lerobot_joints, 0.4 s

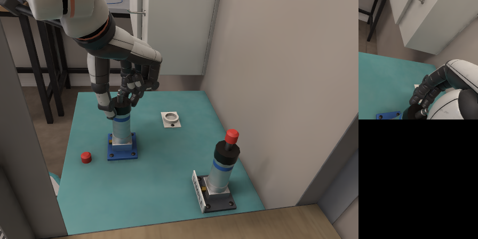R joints 28 15 88 9 95 -128, 580 -123 132, 1 0 -100, 46 89 1, 41, tips 21 34 177, 34 96 179, 9 97 178, -14 57 94, -30 55 84. Torso joints 385. Camera 663 -579 450, 8 79 -61, 99 -2 11
{"j1.pos": 28.0, "j2.pos": 14.8, "j3.pos": 88.3, "j4.pos": 9.3, "j5.pos": 95.5, "j6.pos": -127.7, "grip.pos": 30, "thumb_x.pos": 21.2, "thumb_y.pos": 34.2, "thumb_z.pos": 176.9, "index_x.pos": 34.3, "index_y.pos": 95.7, "index_z.pos": 178.7, "middle_x.pos": 9.2, "middle_y.pos": 96.5, "middle_z.pos": 177.9, "ring_x.pos": -13.9, "ring_y.pos": 56.8, "ring_z.pos": 93.6, "little_x.pos": -30.1, "little_y.pos": 55.1, "little_z.pos": 84.3, "t1.pos": 385.2}

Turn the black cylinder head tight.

{"j1.pos": 28.0, "j2.pos": 8.4, "j3.pos": 96.5, "j4.pos": 15.8, "j5.pos": 80.6, "j6.pos": -109.3, "grip.pos": 17, "thumb_x.pos": 23.5, "thumb_y.pos": 57.6, "thumb_z.pos": 170.8, "index_x.pos": 32.0, "index_y.pos": 83.0, "index_z.pos": 175.7, "middle_x.pos": 8.2, "middle_y.pos": 87.2, "middle_z.pos": 174.7, "ring_x.pos": -13.9, "ring_y.pos": 57.3, "ring_z.pos": 90.1, "little_x.pos": -29.6, "little_y.pos": 55.6, "little_z.pos": 80.8, "t1.pos": 385.2}
